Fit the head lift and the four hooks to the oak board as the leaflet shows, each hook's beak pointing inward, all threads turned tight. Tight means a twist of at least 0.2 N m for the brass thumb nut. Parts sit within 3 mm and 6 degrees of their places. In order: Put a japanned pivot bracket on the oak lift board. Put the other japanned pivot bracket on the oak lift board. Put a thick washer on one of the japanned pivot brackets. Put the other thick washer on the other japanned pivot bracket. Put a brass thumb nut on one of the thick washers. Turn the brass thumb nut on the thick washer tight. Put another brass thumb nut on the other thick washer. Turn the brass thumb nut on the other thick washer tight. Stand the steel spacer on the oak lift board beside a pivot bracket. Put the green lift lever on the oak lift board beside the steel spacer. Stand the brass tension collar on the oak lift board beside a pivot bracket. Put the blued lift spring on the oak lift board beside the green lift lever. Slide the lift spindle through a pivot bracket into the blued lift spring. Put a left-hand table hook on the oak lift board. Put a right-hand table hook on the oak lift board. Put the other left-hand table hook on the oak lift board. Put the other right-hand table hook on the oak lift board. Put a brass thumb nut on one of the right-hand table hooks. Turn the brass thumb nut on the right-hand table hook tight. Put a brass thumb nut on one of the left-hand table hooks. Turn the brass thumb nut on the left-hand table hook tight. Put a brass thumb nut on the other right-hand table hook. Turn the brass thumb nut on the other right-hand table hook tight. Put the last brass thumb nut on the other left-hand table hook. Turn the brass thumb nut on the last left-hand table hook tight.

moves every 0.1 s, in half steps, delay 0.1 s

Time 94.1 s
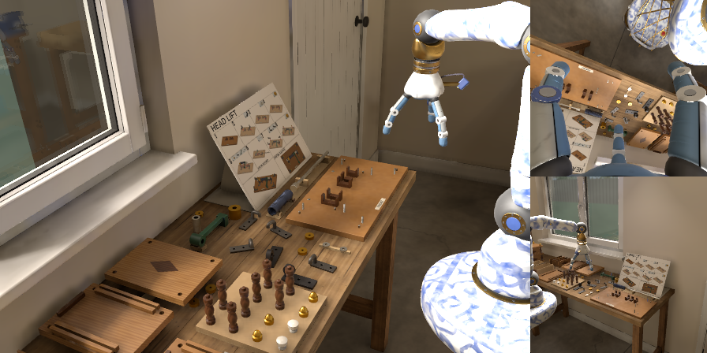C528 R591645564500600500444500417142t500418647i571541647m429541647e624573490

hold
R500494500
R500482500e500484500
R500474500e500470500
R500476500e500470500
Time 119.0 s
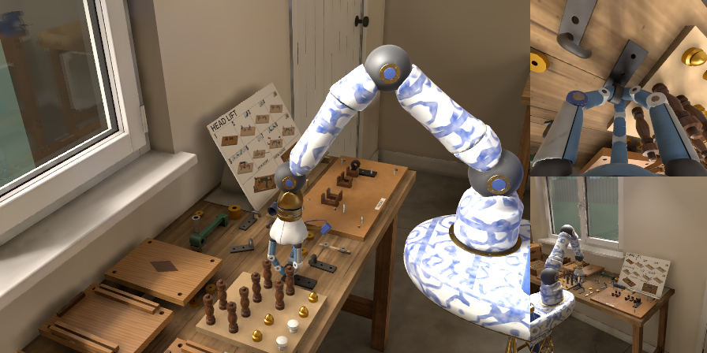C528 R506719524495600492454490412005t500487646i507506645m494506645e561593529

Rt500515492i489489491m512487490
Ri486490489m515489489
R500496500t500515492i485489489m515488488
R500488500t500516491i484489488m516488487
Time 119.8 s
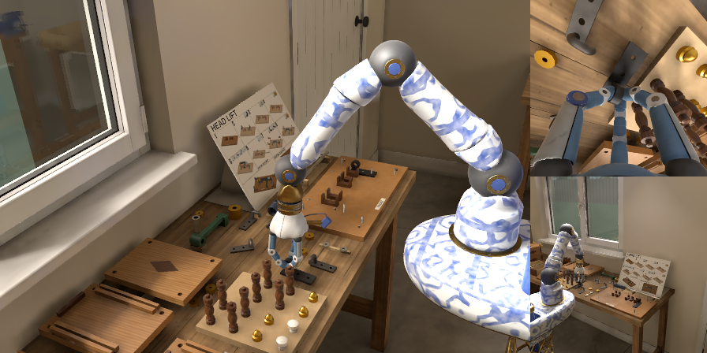C528 R507714525495600492454490412003t500488645i507506645m496506644e565590530

R527448566t500519489i480486484m520485483
R536466587499500498500t500520488i479485483m521485482
R542482600i478485482m521485481
R544492609t500521487i477484481m522484480
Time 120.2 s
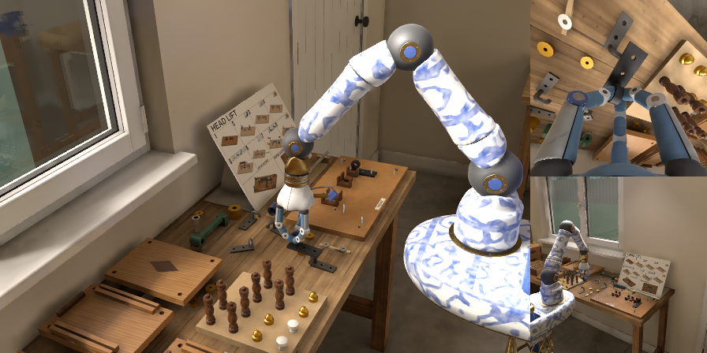C528 R512703539495599491454490412002t500489645i506506644m496506644e574584535

R547498612t500522487i477484480
R547500612t500522486i476483479m523483479
R546500611t500523485i475483478m524483477e518506540
R547498612t500524485i474482477m525482477
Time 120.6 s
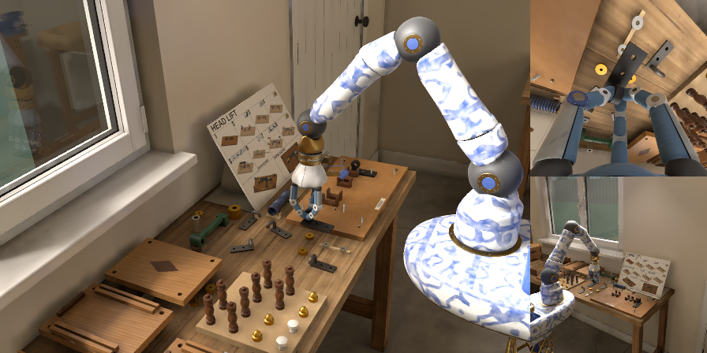C528 R522702564495599491454489412002t500489645i506506644m496506644e580584546

R546498611t500524484i474482476m525482475
R545500606t500525484i473482475m526481475
R539506593t500526483i472481474m527481473
R530510574t500526482i472481473
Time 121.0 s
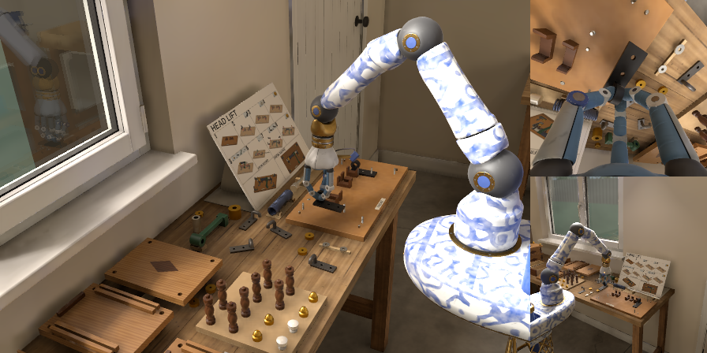C528 R532702588495599490454489412002t500489645i506506644m496506644e584586556

R521514547t500527482i471480472m528480472
R511512525t500527481i470480471m529480470
R502508509t500528480i470480470m529479469
hold
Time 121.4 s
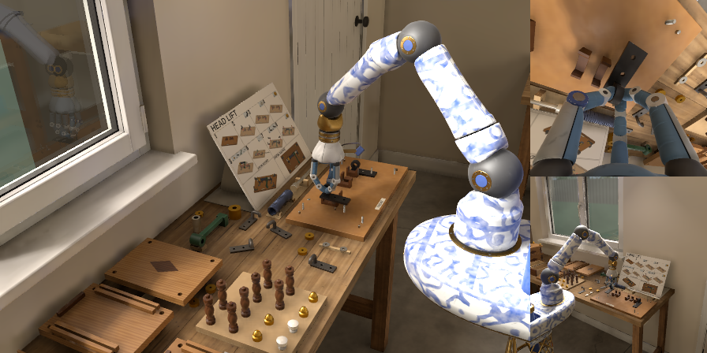C528 R537705600495599490454489412001t500489645i506506644m496506644e585590563

hold
hold
R502500499503500497500
R500502497509500492500
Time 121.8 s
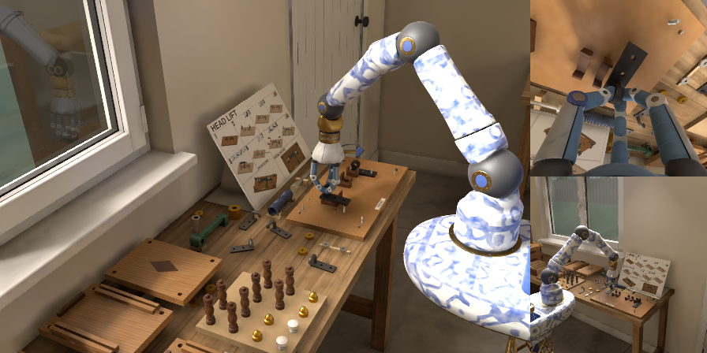C528 R537706600495599491454490412001t500489645i506506644m496506644e585590563

R495504494515500487500
R495506491520502483500
R496506493520502483500
R496506495512500490500
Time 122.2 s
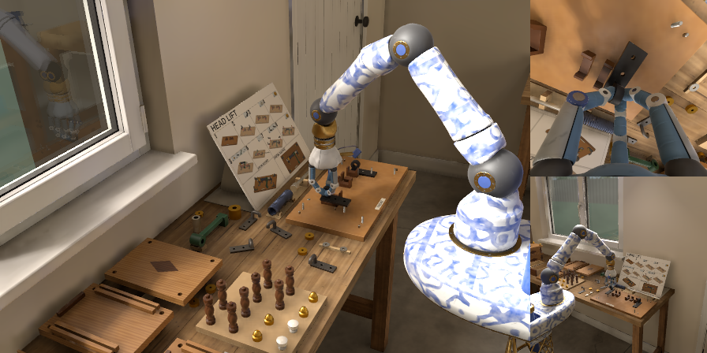C528 R537707599505600503453505412001t500489645i506506644m496506644e580590557

R499510498506500495500
R500510500505500496500
R500510497
R502512499
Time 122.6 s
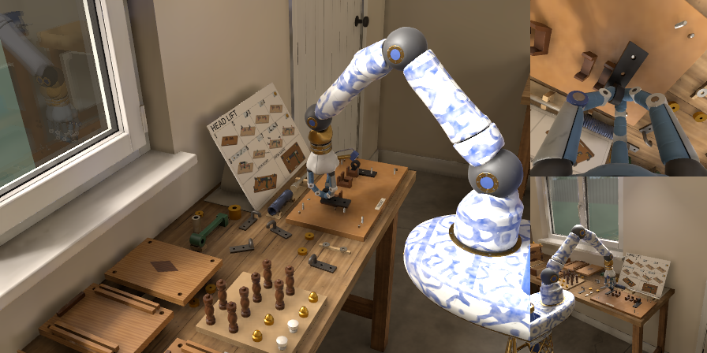C528 R536709599510599509453512412001t500489645i506507644m496506644e576591554

R500496500
Rm529479469
R500492500
hold
